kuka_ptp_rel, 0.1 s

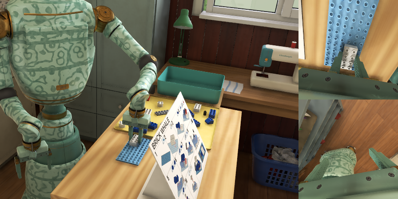R joints 3 -1 -6 95 36 -114 43, 358 -203 713, 0 0 -100, 0 -100 0, 110. L joints 53 32 -65 84 88 -104 28, 488 197 824, 0 0 -100, -77 -64 0, 30. Torso joints 368. Base. Camera 1485 -445 1579, -74 52 -43, 54 84 7

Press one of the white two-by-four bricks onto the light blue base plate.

R: PTP_REL {A1 0.02, A2 0.00, A3 -0.01, A4 -0.06, A5 -0.01, A6 0.03, A7 -0.01}
L: PTP_REL {A1 0.03, A2 0.01, A3 0.01, A4 0.01, A5 0.06, A6 -0.05, A7 0.02}
L: GRIP(0.0)
